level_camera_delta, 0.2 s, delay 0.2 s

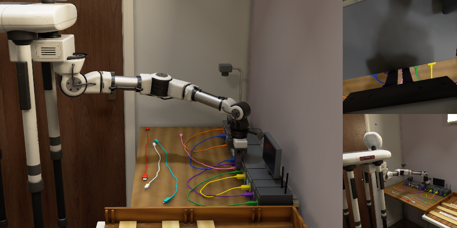R 269 675 1578, 2 100 1, 3 1 -100, 12. Base. Camera 728, 0 28 96, 100 -1 0

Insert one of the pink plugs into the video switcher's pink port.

R500500500500500500515 B500500500
